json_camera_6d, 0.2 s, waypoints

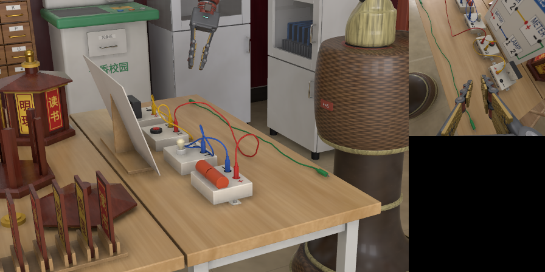R -25 -241 1940, -17 97 -16, -97 -19 -12, 22. Camera 1407, -3 -94 -35
{"arm": {"position": [-0.025, -0.241, 1.940], "rotation": [0.146, -0.139, -0.980, -0.975, -0.190, -0.118], "gripper": 0.022}}

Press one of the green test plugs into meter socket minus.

{"arm": {"position": [-0.042, -0.230, 2.001], "rotation": [0.256, 0.078, -0.963, -0.962, -0.073, -0.262], "gripper": 0.022}}
